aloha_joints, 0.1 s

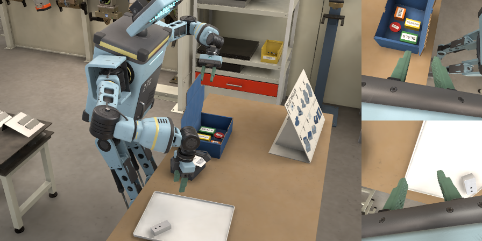R joints 109 73 -110 102 -93 85 -8, 393 -465 91, -15 -10 -98, 60 -80 -1, 56. L joints 83 82 -68 134 119 -58 -48, 315 210 226, 1 -71 -71, -100 0 -1, 40. Torso joints 488. Base. Camera 796 -1691 1148, -27 82 -51, 95 31 0
[1.442, 1.439, -1.192, 2.346, 2.078, -1.009, -0.835, 0.37, 1.898, 1.281, -1.912, 1.787, -1.620, 1.480, -0.139, 0.51, 0.488, 0.000, 0.000, 0.000]

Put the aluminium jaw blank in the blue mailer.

[1.442, 1.438, -1.192, 2.346, 2.077, -1.009, -0.835, 0.37, 1.870, 1.358, -1.900, 1.673, -1.663, 1.457, -0.432, 0.51, 0.488, 0.000, 0.000, 0.000]
